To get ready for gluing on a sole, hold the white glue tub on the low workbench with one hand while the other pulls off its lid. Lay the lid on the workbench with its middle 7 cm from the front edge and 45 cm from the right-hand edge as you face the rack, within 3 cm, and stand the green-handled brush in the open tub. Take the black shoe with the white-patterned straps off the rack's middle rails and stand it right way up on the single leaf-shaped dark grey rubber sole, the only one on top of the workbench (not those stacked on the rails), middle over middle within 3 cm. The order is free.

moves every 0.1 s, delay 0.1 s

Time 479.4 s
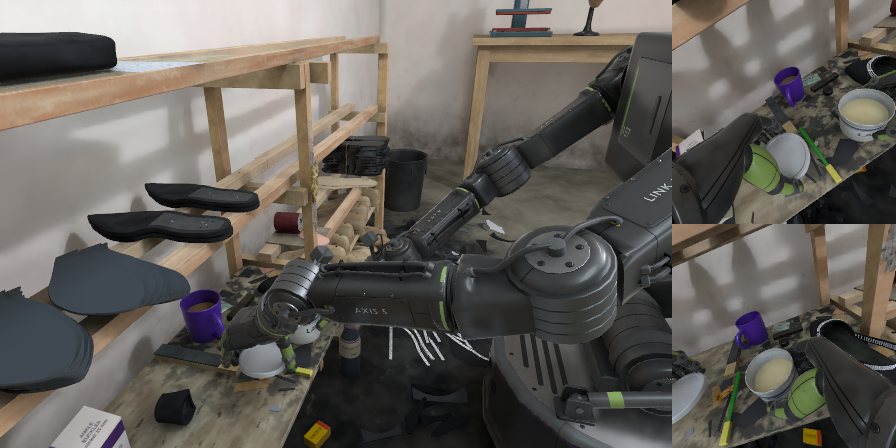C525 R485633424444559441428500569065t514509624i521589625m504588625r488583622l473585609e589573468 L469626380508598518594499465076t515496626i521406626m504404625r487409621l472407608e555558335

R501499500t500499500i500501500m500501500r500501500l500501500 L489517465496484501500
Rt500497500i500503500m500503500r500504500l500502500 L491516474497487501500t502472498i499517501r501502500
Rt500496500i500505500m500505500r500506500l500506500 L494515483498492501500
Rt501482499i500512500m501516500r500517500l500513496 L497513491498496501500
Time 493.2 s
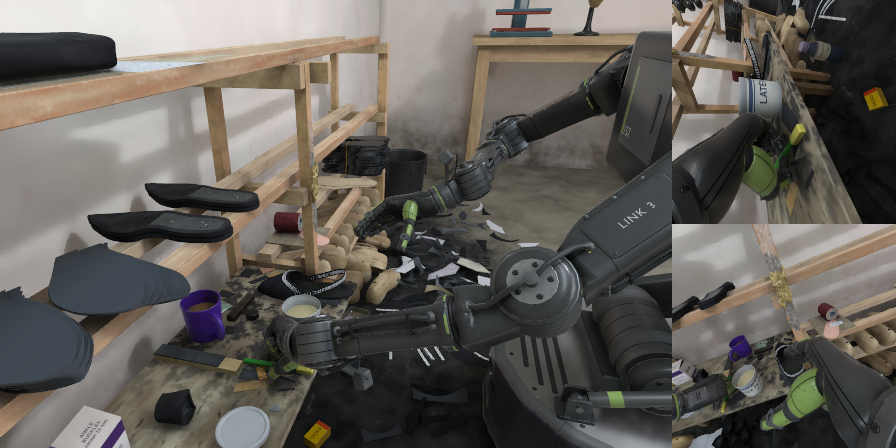C525 R522602447444558441428500569096t515490623i521604624m504604625r487605622l472603603e610568520 L469643399437577508487501401000t517465605i519444607m506457573r490460565l479461558e558572354

Lt501496499i501505498m500500497r500500497l501500497
Lt501497499m500500497r500500497
Lm500500497r500500497l501500498
L502503498m500500497r500500497l500500498
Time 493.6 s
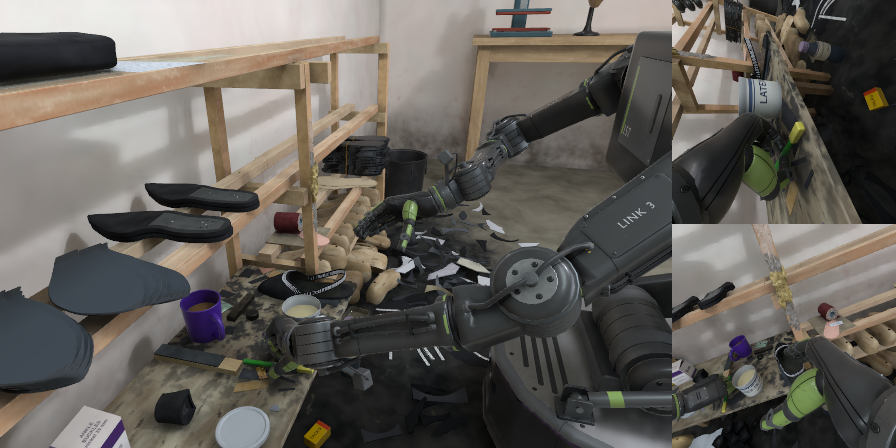C525 R522602447444558441428500569096t515490623i521604624m504604625r487605622l472603603e610568520 L469643399437577508488501401000t517464605i519444607m506456569r490460561l479461555e558572354

hold
Lm500500497r500499497l500500498
hold
Lm500500497l500499498
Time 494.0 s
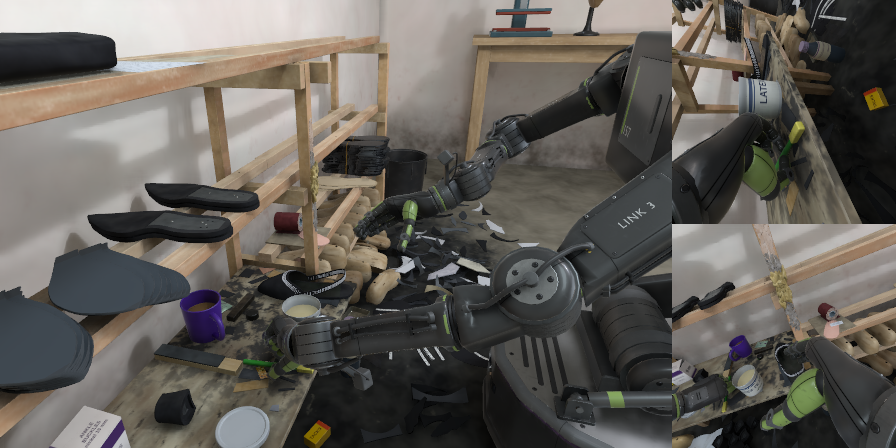C525 R522602447444558441428500569096t515490623i521604624m504604625r487605622l472603603e610568520 L469643399437577508488501401000t517464605i519444607m506456566r490460558l479461553e558572354

L502502498
L502501498m500499498r499499499l500499499
L501498498
L501495498
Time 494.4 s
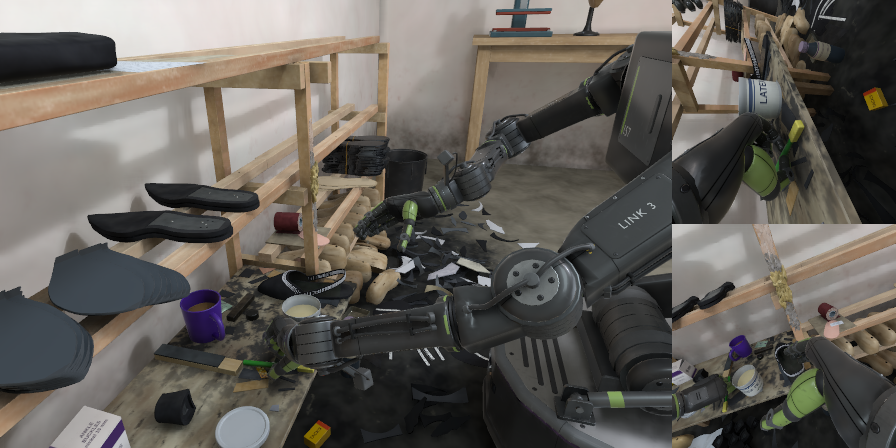C525 R522602447444558441428500569096t515490623i521604624m504604625r487605622l472603603e610568520 L469643398438578508487500401000t518465605i519444608m507456563r490459557l478459551e559572353

L501490499t500497499r500498499l500499499
L501485500t499499500i500503499m500500501r500499500l500499500
L501483500i500502499m500500502r500500502l501500502
L501482500m500500503r500501503l501501503
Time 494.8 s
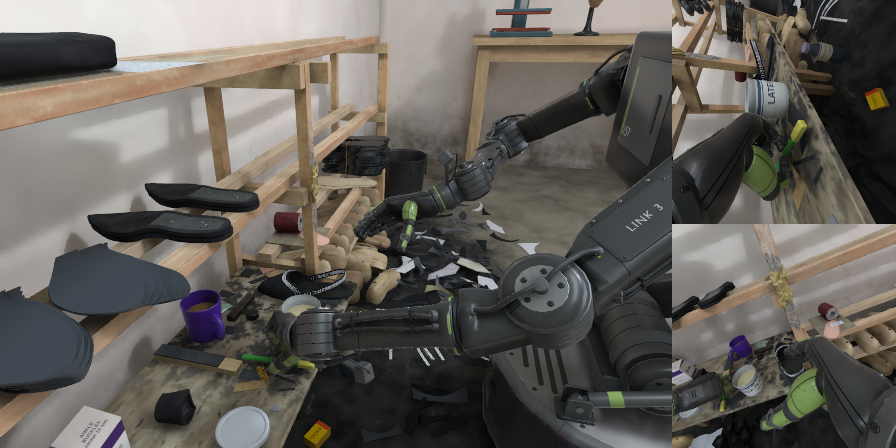C525 R522602447444558441428500569096t515490623i521604624m504604625r487605622l472603603e610568520 L470638398437578508488500401000t517465606i519445608m507456564r490458557l478459552e559571347

L501485500t500498500i500503499m500500503
L500490500
L500494500
hold
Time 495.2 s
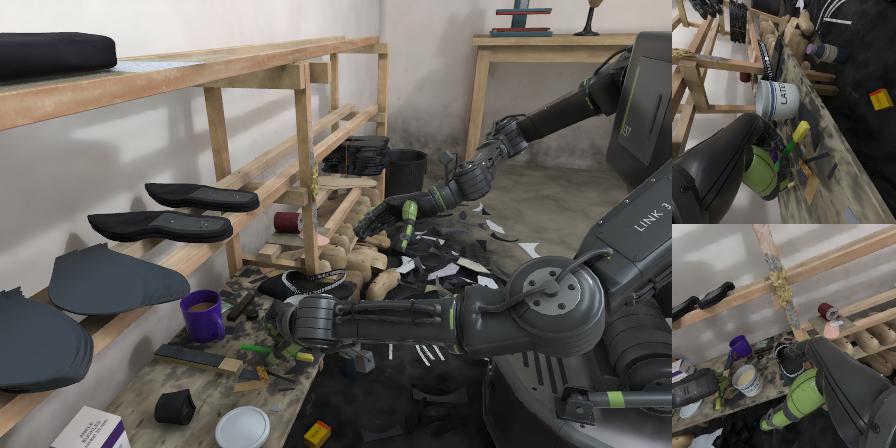C525 R522602447444558441428500569096t515490623i521604624m504604625r487605622l472603603e610568520 L470634398437578508488500401000t517465607i519445608m507456567r490459559l479460554e559570344

hold
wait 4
Li501503498m500501501r500500501l500500501
hold
hold
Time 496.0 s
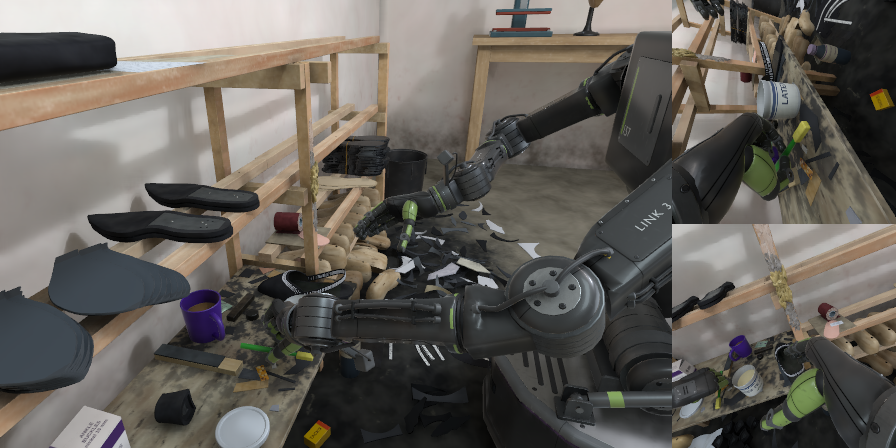C525 R522602447444558441428500569096t515490623i521604624m504604625r487605622l472603603e610568520 L470633398437578508488500401000t517465607i519445608m507456568r490459560l478460554e559570344

hold
hold
Lt501497499
Li500501500
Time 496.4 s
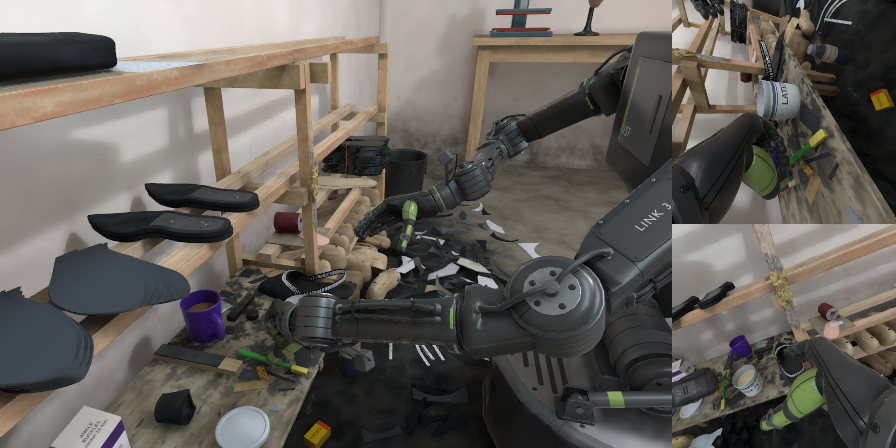C525 R522602447444558441428500569096t515490623i521604624m504604625r487605622l472603603e610568520 L470633398437578508488500401000t517463606i520448606m507457568r490459560l478460555e559570344

Lt500496500i499501501m500500506r500501506l501501505
Li500501501
Lt500496501
Lt500500499l500500501
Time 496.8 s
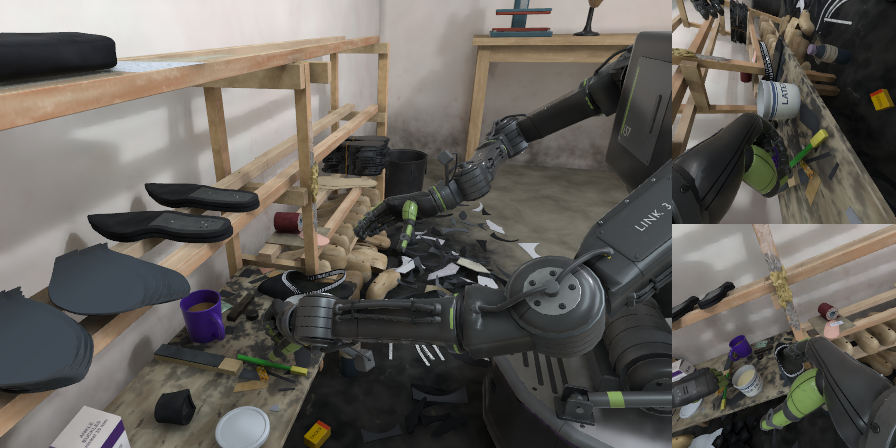C525 R522602447444558441428500569096t515490623i521604624m504604625r487605622l472603603e610568520 L470633398438578508488500401000t517460606i519448608m507457573r490460566l479461559e559570344

Lt500498499i500503499m500500499r500500499l500500499
Lm500500497r500500497l500500497
hold
Lm500500497r500500497l500500497
Ll500499498
Lm500500498r500499498
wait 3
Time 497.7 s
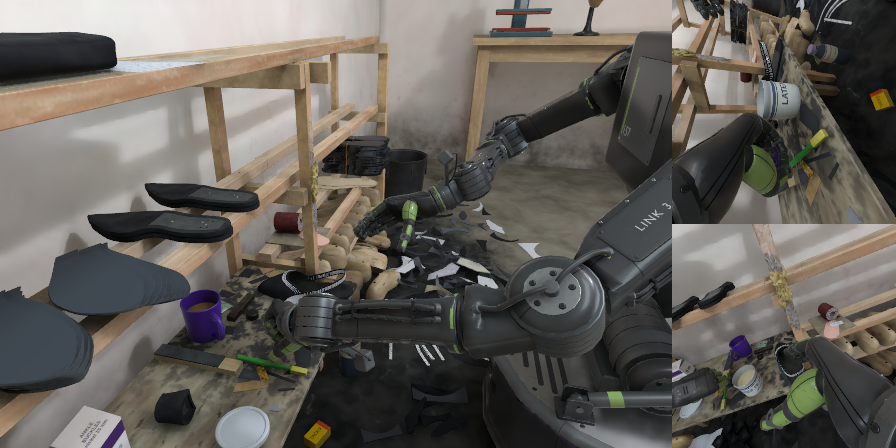C525 R522602447444558441428500569096t515490623i521604624m504604625r487605622l472603603e610568520 L470633398437578508488500401000t517460607i519449608m507457569r490459561l478460555e559570344

hold
hold
hold
hold
hold
hold
hold
hold
hold
hold
hold
hold
hold
hold
hold
Li501501499
hold
hold
hold
Lt501499499
hold
hold
Li500502499
Lt500498499
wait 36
Lt500499499i500501499
Lt500502500i500497500m500500501r500500501l501501501
Lt500508500i499489500m499500504r500500502l500500502
Lt500511500i498486500m499500505l500500502
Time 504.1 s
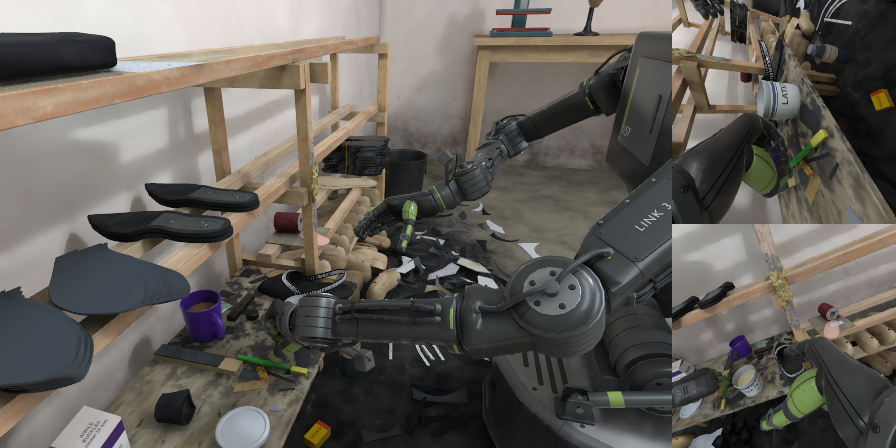C525 R522602447444558441428500569096t515490623i521604624m504604625r487605622l472603603e610568520 L470633398437578508488500401000t517461606i520446607m507457569r490459562l479460556e559570344

Lt500510501m500500504r500500502l500500502
Lt500505500r500500502l500500502
L500499500t500501500i499499500r500500502
L500501500l500500501
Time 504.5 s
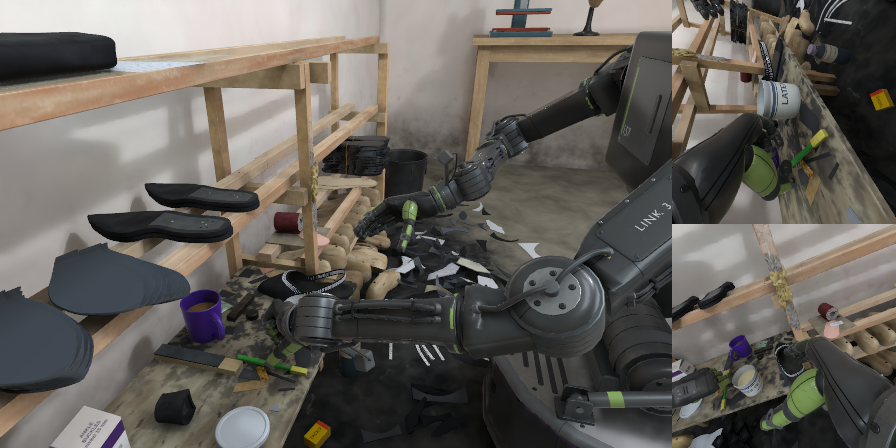C525 R522602447444558441428500569096t515490623i521604624m504604625r487605622l472603603e610568520 L470633398437578508488500401012t517472606i518434608m506457574r490459564l478460558e559570344

L499504500r500501501
L498508500500499500500r500501501l501501501
L498510500
L498511500
